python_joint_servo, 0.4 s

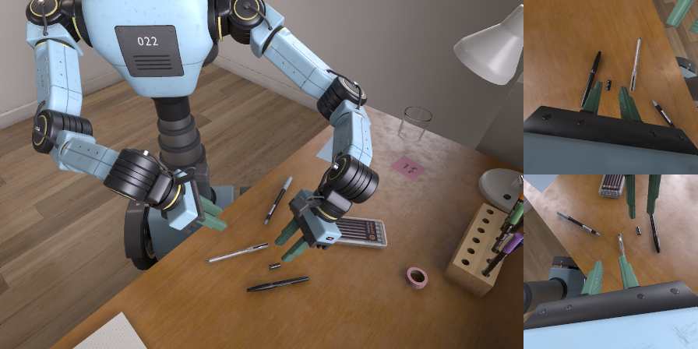R joints 61 -7 -51 61 -108 83 -52, 475 160 109, -15 60 -79, 97 26 1, 30. L joints 49 49 -42 77 -88 79 -61, 529 298 66, 14 -55 -82, -97 -25 0, 31. Torso joints 190. Camera 902 221 653, -71 5 -70, 6 100 1
right.servo_j([1.056, -0.126, -0.889, 1.066, -1.885, 1.451, -0.911])
right.gripper.move(0.030)
left.servo_j([0.851, 0.848, -0.737, 1.343, -1.541, 1.387, -1.066])
left.gripper.move(0.031)
torso.move(0.190)

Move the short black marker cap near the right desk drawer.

left.servo_j([0.817, 0.791, -0.764, 1.279, -1.572, 1.327, -1.118])
